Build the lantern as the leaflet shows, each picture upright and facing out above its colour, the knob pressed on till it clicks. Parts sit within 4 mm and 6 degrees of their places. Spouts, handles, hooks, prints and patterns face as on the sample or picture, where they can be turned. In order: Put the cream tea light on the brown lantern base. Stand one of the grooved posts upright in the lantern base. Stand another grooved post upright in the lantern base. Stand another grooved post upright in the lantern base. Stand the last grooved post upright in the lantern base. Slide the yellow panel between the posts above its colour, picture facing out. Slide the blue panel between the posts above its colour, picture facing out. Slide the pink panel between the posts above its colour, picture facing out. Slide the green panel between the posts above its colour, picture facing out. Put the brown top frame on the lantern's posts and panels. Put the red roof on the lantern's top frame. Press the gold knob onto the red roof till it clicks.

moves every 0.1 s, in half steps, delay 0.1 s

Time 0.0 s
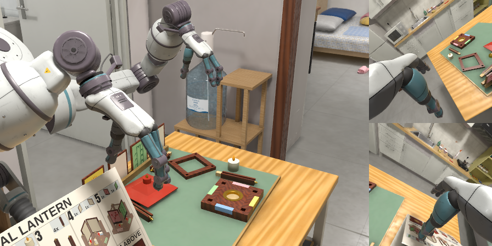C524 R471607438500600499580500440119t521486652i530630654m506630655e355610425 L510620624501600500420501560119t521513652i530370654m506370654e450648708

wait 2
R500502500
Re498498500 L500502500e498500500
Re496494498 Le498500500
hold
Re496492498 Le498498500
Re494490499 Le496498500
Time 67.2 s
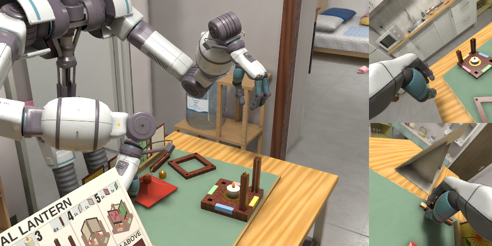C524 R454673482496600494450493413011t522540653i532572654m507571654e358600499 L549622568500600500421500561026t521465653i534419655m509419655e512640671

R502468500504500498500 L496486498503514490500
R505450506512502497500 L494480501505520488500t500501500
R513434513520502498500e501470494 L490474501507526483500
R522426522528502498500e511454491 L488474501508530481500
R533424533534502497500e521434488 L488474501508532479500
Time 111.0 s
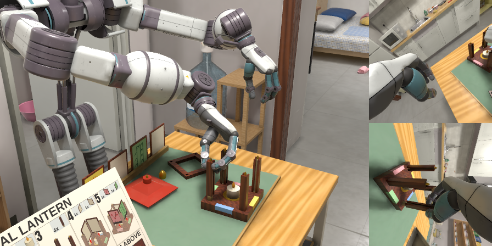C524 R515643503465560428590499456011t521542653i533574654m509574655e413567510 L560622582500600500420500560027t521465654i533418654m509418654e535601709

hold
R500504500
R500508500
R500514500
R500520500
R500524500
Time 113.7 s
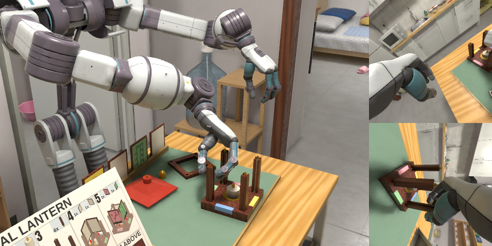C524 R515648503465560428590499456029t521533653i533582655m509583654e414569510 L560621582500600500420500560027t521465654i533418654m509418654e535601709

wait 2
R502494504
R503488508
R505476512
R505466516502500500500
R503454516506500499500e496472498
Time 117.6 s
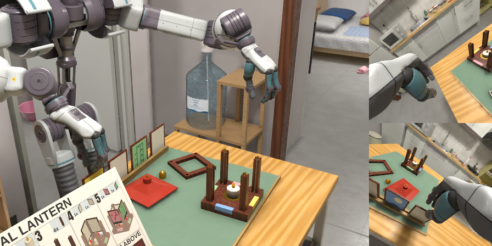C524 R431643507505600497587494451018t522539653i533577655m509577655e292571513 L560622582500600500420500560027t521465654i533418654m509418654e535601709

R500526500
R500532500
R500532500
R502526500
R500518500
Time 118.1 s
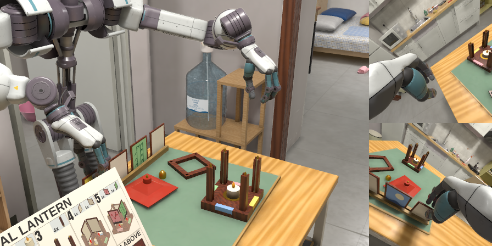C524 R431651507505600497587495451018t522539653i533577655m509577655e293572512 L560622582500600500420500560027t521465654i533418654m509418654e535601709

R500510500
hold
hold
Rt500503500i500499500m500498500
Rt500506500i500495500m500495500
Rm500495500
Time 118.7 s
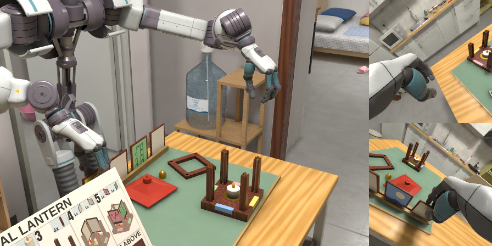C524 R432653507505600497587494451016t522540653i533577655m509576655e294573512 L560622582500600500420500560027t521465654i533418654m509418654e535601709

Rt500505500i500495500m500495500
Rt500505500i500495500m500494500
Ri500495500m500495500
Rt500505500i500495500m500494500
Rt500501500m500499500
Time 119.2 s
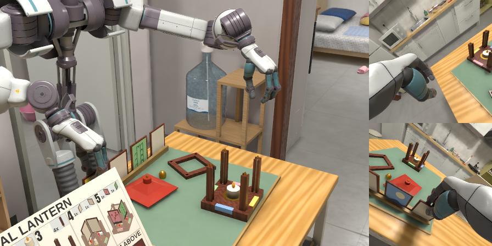C524 R432653507505600497587494451002t522547654i534569655m509569655e294573512 L560622582500600500420500560027t521465654i533418654m509418654e535601709

Rt500508498i499497499m500497498
Rt501515494i499495497m499494496
R500502500t502519492i498493496m499491495
Rt502518493
Ri498491497m499491496
hold
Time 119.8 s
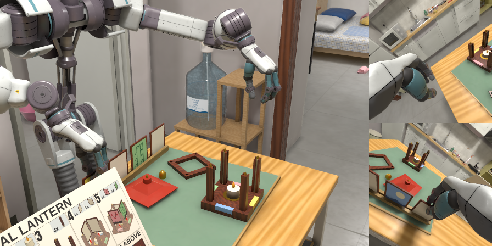C524 R432653507505600497587494451000t522549653i533568654m509568655e294573512 L560622582500600500420500560027t521465654i533418654m509418654e535601709

hold
R500494500
R500486500
R502470500
R508456499
R520440500
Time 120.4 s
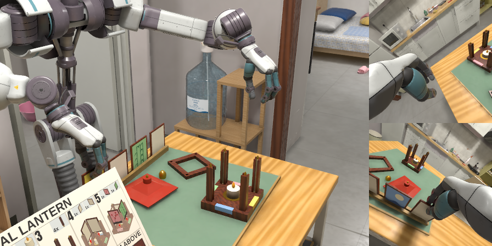C524 R432648507505600497587494451000t522549653i533568654m509567655e293572512 L560622582500600500420500560027t521465654i533418654m509418654e535601709

R532430499
R550426498
R566430496e557488467
R580438495e577484461
R588444494
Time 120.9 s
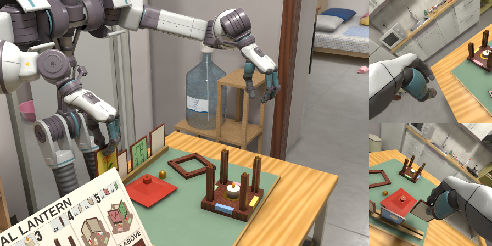C524 R444630507505600497587494451000t522549653i533568654m509567654e302570507 L559622582500600500420500560027t521465654i533418654m509418654e535601709

R594456496500498500500
R596462496
R598468495498498498500
R600470495e598484477
R602476493
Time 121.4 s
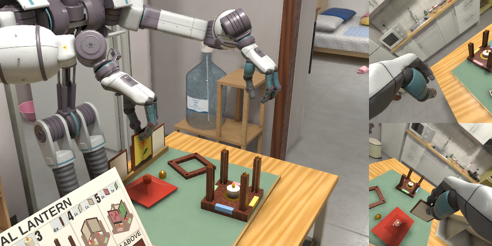C524 R470619505505600497588494453000t522549653i533568654m509567654e328567498 L560622582500600500420500560027t521465654i533418654m509418654e535601709

R602476493
R602482495
R602484495e598490495
R602488495500498498500e598488501
R604490495e597492506
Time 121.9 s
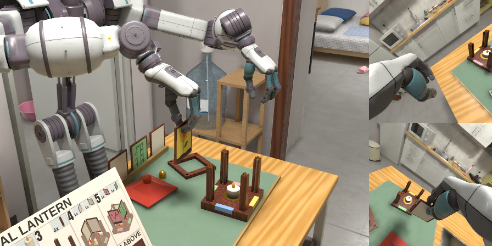C524 R498613504505600497588495453000t522549653i533568654m509567654e356564495 L560622582500600500420500560027t521465654i533418654m509418654e535601709

R604492495e597496510
R604498495498498498500e598500514
R602502493e594502518
R600506493e590504522
R588514494e580506523
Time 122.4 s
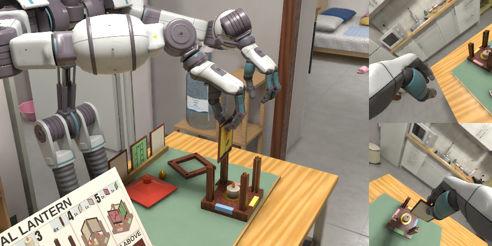C524 R526612502505600497589494454000t522549653i533568654m509567654e383563498 L560621582500600500420500560027t521465654i533418654m509418654e535601709

R572518496
R548516496
R528512496
R512506495
hold
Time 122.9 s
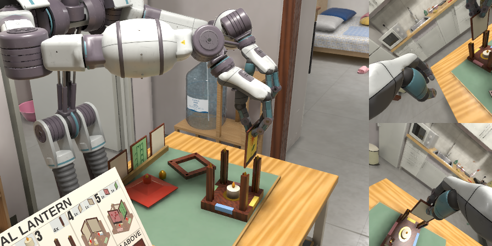C524 R541615502505600497589494454000t522549653i533568654m509567654e400565504 L560622582500600500420500560027t521465654i533418654m509418654e535601709

R498500500498500498500
hold
R500502500
hold
hold
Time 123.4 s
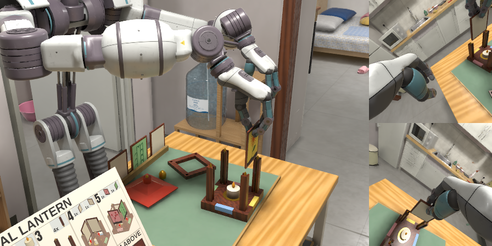C524 R541615501506600496589493454000t522549653i533568654m509567654e400565504 L560622582500600500420500560027t521465654i533418654m509418654e535601709

hold
R500500500
R500502500500498500500
R500504500500498498500
R500506500502498498500
R502510500
R502512500500500498500
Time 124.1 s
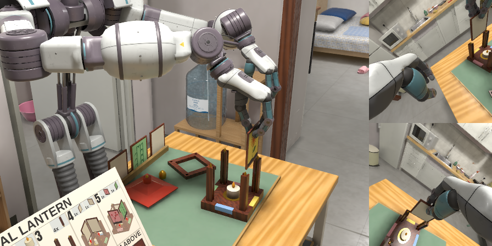C524 R542616501507600496589492456000t522549653i533568654m509567654e399566503 L560622582500600500420500560027t521465654i533418654m509418654e535601709

R500514502
R498514500
R500512500
R500508500
hold
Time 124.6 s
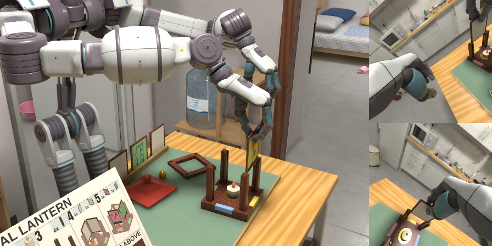C524 R542619501508600496589491456000t522549653i533568654m509567654e399568503 L560622582500600500420500560027t521465654i533418654m509418654e535601709

hold
hold
R500506500
R500514500
R500532500e502508502
R502546500500498502500t501517494e502514502
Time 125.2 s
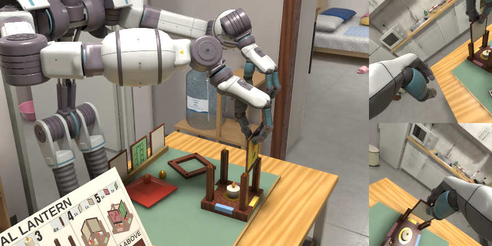C524 R542621502508600496589491456000t522549653i533568654m509567654e399569503 L560622582500600500420500560027t521465654i533418654m509418654e535601709

R502558500e502524502
R500566500500500500500e500532500
R500564500e500530500
R498562500e500528502
R498554500
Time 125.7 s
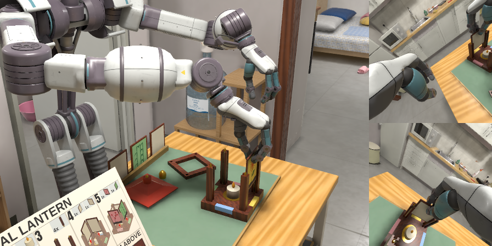C524 R542637501507600496590492456000t521548653i533568654m509567654e400575504 L560622582500600500420500560027t521465654i533418654m509418654e535601709

R500538500
R500526500
R500514500
hold
R500502500
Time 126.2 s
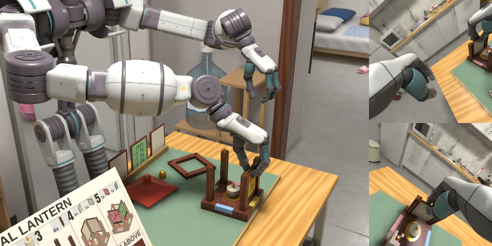C524 R542646501507600496590492456000t521548653i533568654m509567654e400580504 L560622582500600500420500560027t521465654i533418654m509418654e535601709

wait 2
Rt501513496i499493498m500494497
Rt500504499i500498499m500498499
Rt500499500i500501500m500501500
hold
Ri500501500m500501500
Rt500499500i500501500m500501500
Rt500497500i500503500m500503500
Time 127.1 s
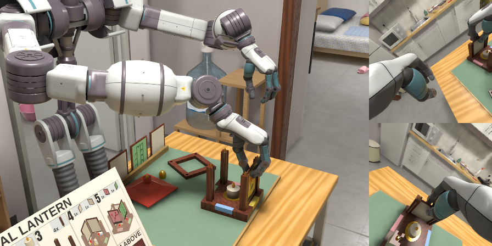C524 R542646501507600496590492456002t521546653i533569655m509569655e400580504 L560622582500600500420500560027t521465654i533418654m509418654e535601709

Rt500494500i500506500m500507500
Ri500505500m500506500
Rt500497500m500503500
hold
hold
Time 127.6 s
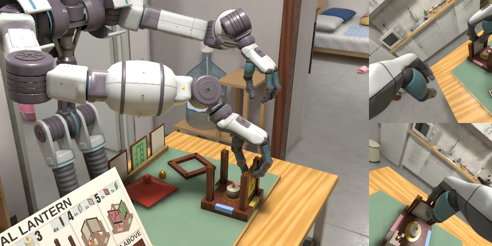C524 R542646501507600496590492456014t521541653i533575655m509575655e400580504 L560622582500600500420500560027t521465654i533418654m509418654e535601709

R500494500 L496498498500504500500
R500482500 L488496495500510500500t500497500i500501500m500501500
R500462500 L477492490498516498500t500496500i500504500m500505500
R498446500t500499500i500501500m500502500e498470496 L467490487496524496500
R494426499500502502500t500495500i500505500m500505500e493458495 L458488484496530496500t500496499i500501500m500501500
R488410497500504502500t500494500i500506500m500506500e492454495 L452488482496536496500t501489497i500504499m500503498
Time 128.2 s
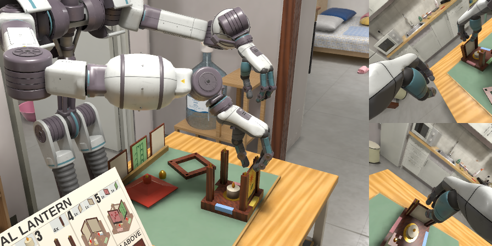C524 R542639501507600496590492456014t521541653i533575655m509575655e400576504 L555620580502600499428502570020t521462654i533421654m509422654e535601710

R482400496502504502500e486452495 L450490480496538496500t500499500i501500500m500501500
R475398494502504502500e479450494 L448494478494538497500t500496499i500502499m500503499
R465400491502504502500e473452492 L446500477494536497500t500495498i499503499m500504499
R457404490502506504500e465456489 L446502479496536496500t500504501i500500501m500499501
R447404487e457456490 L448498476496538496500
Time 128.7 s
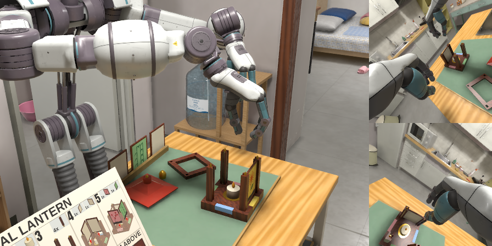C524 R536613500506600497588493453025t521535653i533581655m509581655e394564502 L542618574505600493456508589011t522455652i533424653m509425653e534602711

R438414485500504504500e449462488 L448502478496538496500
R430416482500506502500e443464489 L448500478494538497500
R422428481502506502500e437472489 L446506479494536497500
R416432479502506502500e429474490 L448504478494536497500
R412440478502506504500e427478490 L448504476496538496500
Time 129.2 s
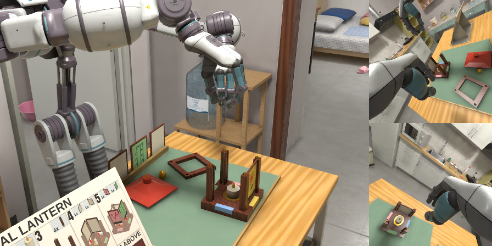C524 R518590496504600497585495448026t521535653i533581655m509581655e379554499 L527619568507599487490514599018t521461653i534423655m509423655e534604709

R408452476502504504500e423486491 L448508476496538496500
R404458476502504504500e417492493 L448504476496536496500
R399460475502506504500e415492497 L448502478496536496500
R398470477502506504500e414496502 L448504478496538496500
R397482475 L448508478496538496500
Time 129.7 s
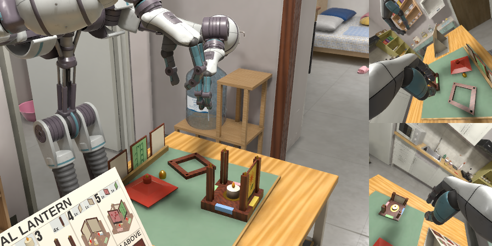C524 R493577490502600499583497444026t521535653i533581655m509581655e357550497 L513620562506598481526517595018t521461653i534423655m509423655e534606702

R399490475502504502500 L450506478496536496500
R410506476502506504500 L450512478496536496500
R424512481 L450508476496538496500
R447512487500504502500 L450508476496538496500
R469510493500502502500 L452508480496534496500
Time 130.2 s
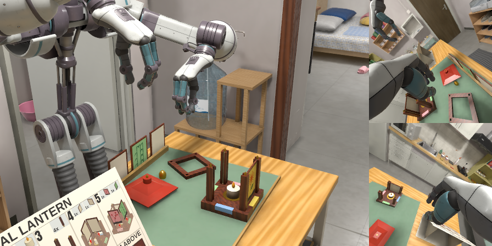C524 R467575484501600500580499441026t521535653i533581655m509581655e335553498 L499622555502597475558519579018t521461653i534423655m509423655e532609693

R488506497 L473506488498520498500
R498502500 L494502497
hold
hold
hold
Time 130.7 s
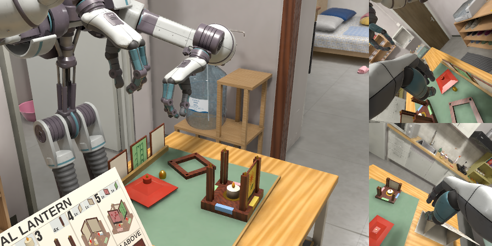C524 R463577483500600500580500440026t521535653i533581655m509581655e331555498 L492623552500596474571519568018t521461653i534423655m509423655e531611687

hold
L477504490498516498500
L456510482496532496500
L448512476495538494500
L450512476497538494500
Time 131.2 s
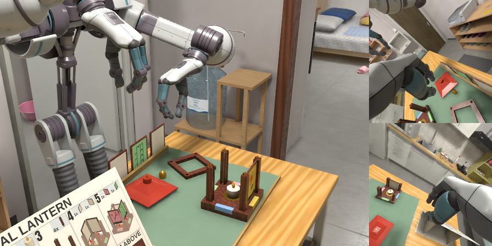C524 R463577483500600500580500440026t521535653i533581655m509581655e331555498 L487624551498596472578519559018t521461653i534423655m509423655e530612682

L450512476498538496500
L450512478496536496500e487502443
Re498494500 L450512478495536494500
L450512478495536494500
L450514476496538496500
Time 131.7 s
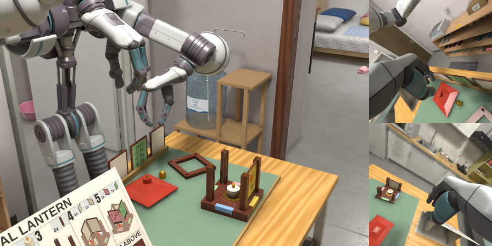C524 R463577483500600500580500440026t521535653i533581655m509581655e331554498 L474627544493595470595516528018t521461653i534423655m509423655e526614667

L450516478496538496500
L450518478496536496500
L452520478495536494500
L454522478495536494500
L456524480495536494500e471492442
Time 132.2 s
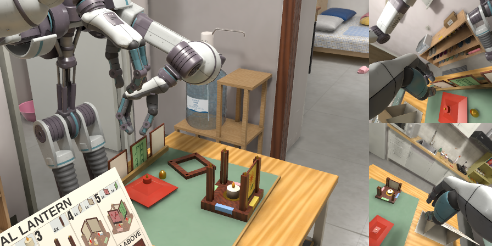C524 R463577483500600500580500440026t521535653i533581655m509581655e331554498 L460632538486594470599512492018t521461653i534423655m509423655e519616650

L458530482495538494500
L462532481495536494500
L467534485498532496500
L475528488498528496500
L483520493498520496500
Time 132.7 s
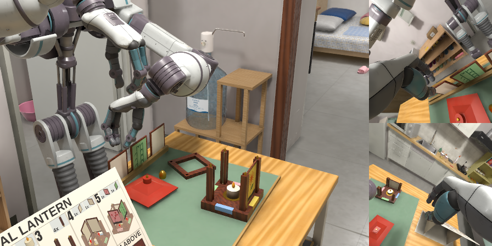C524 R463577483500600500580500440026t521535653i533581655m509581655e331554498 L449640533480594472591507459018t521461653i534423655m509423655e510615636

L490514497498512498500
L496506498
hold
hold
hold
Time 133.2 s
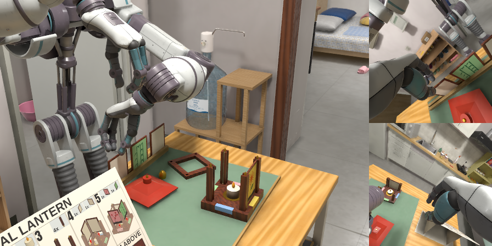C524 R463577483500600500580500440026t521535653i533581655m509581655e331554499 L446643532478594473586505449018t521461653i534423655m509423655e508616632

hold
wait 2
L500506500
L502516502500500498500
L502526502
L502530502
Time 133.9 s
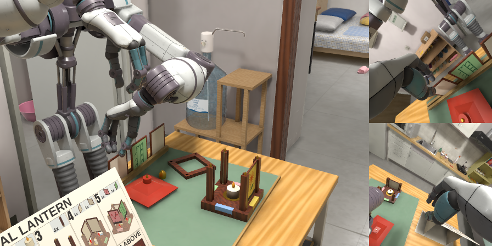C524 R463577483500600500580500440026t521535653i533581655m509581655e331554499 L447645532479594473586505450018t521461653i534423655m509423655e507616633

L502532500e498508504
L500526500
L500516500
L500510502
L502504500
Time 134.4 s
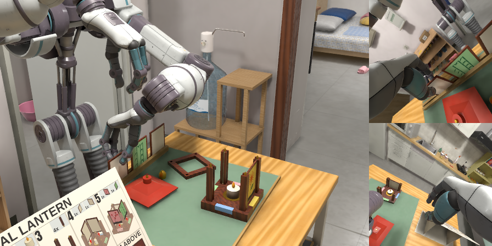C524 R463577483500600500580500440026t521535653i533581655m509581655e331554499 L447652532479594473586505450018t521461653i534423655m509423655e507619634

hold
L500500500
Lt500497500i500503500m500502500
Lt500494500i500506500m500505500
Li500506500m500505500
Lt500495500i500507500m500506500
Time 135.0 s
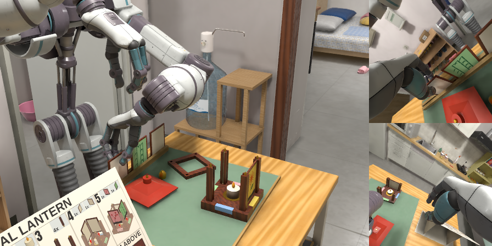C524 R463577483500600500580500440026t521535653i533581655m509581655e331554499 L447652532479594473586504450013t522459653i534425655m509425655e507619634

Lt500495500i500507500m500506500
Lt500495500i500507500m500506500
Lt500499500i500503499m500506500
Lt500493497i499505497m500502498
Lt501486495i498507497m499504497
